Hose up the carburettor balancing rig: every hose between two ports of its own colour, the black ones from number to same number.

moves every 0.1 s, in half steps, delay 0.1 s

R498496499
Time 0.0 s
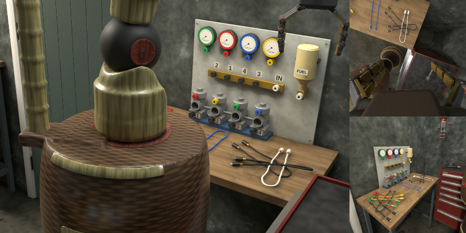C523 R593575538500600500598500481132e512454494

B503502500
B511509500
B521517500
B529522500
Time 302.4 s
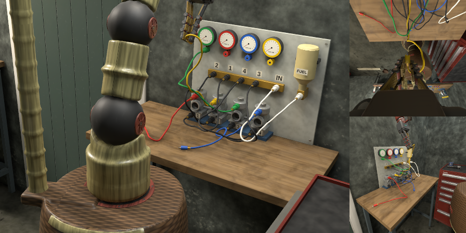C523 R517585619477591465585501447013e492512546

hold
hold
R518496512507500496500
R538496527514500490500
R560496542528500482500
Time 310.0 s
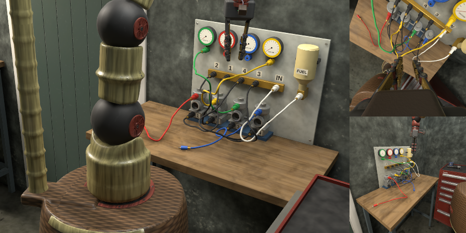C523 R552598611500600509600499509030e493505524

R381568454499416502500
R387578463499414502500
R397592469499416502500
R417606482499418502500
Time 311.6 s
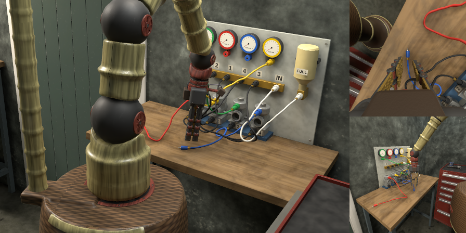C523 R523670610492600500498500600030e497522547

hold
R499498498
hold
hold
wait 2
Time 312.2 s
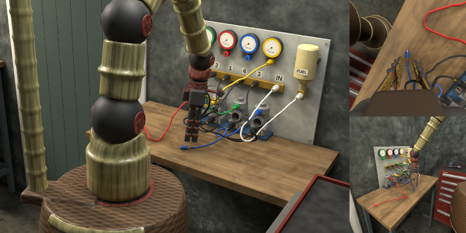C523 R522670610492600500498499600030e497522548

R501498498
hold
hold
R499496498
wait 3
R495516497498504499497
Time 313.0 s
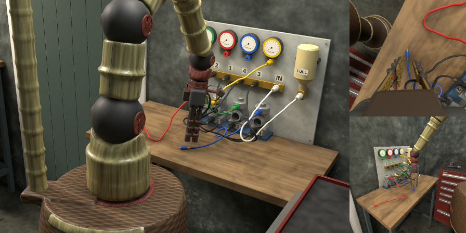C523 R523670610492600500498499600030e497522548

R493534498498508499500
R491546496
R493538498500504500500
R495526497
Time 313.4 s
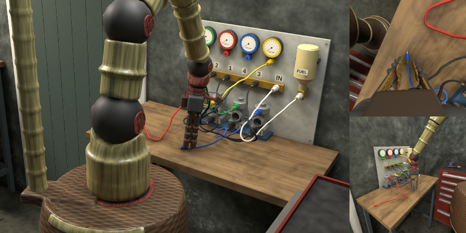C523 R521677610492600499502501600027e498525551

R498516499
hold
R499500498
R499498498500500500473
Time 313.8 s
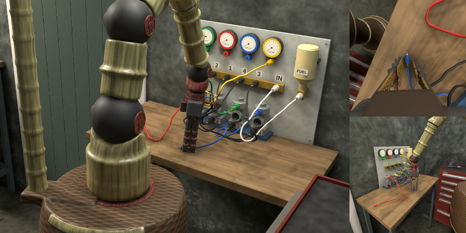C523 R521681610492600499502501600027e499528553

hold
hold
hold
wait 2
R499496498
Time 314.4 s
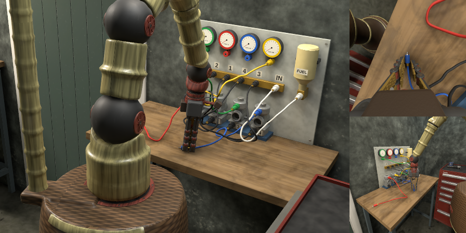C523 R521681610492600499502501600015e499528553

hold
hold
hold
hold
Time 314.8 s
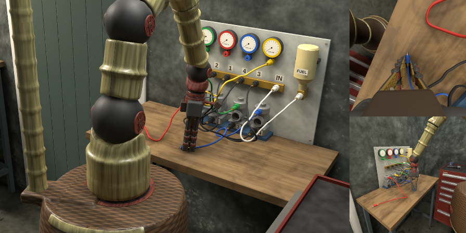C523 R521681610492600499502501600013e499528553

hold
R498474494
R496452486502502499500
R485432465502512499500
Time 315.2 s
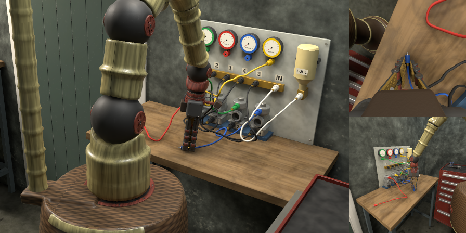C523 R521680610492600499502501600013e499527553

R472426441500526500500
R475412434498538501500
R486398439498548501500
R507384455498558501500
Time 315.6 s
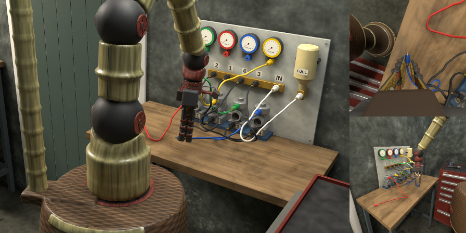C523 R517665601493600502518500598013e492516538

R524376471498566501500
R536372487496572501500
R543372497496578501500
R550374510498580499500
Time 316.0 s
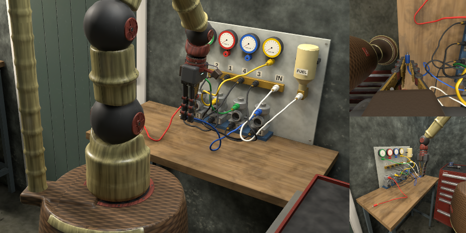C523 R520642594494600505557500582013e485506520

R555376521498582499500
R559384538498584501500
R565392553498584501500
R569406567498580499500
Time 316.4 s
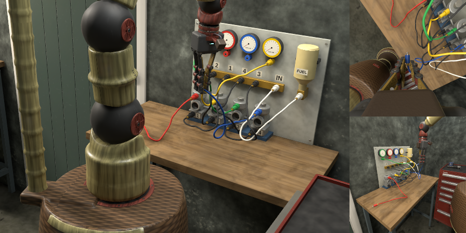C523 R530617598496600506592501539013e483502514

R572420579499578498500
R575444592499574498500
R577470600501568498500
R573506605501560498500
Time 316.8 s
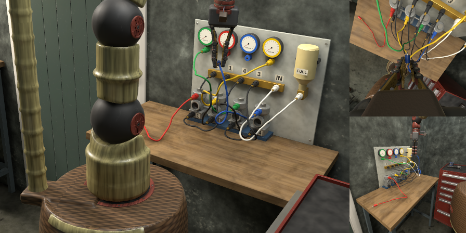C523 R544602613500600506599501486013e490504524

R565530601501552498500
R557540591502538499500
R548534581502524499500
R540524568501512498500
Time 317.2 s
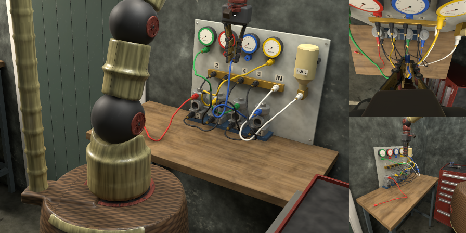C523 R558606633502600505588501452013e501513542

R535514557
R526508543
R516502531
R509496518
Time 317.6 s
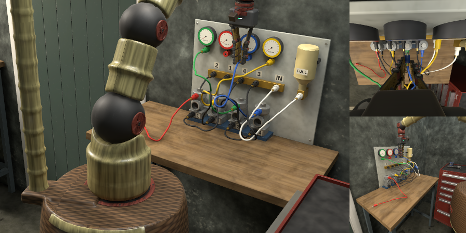C523 R566610645502600505585500448013e508522553

R504496509502500499500
R502496506
hold
hold
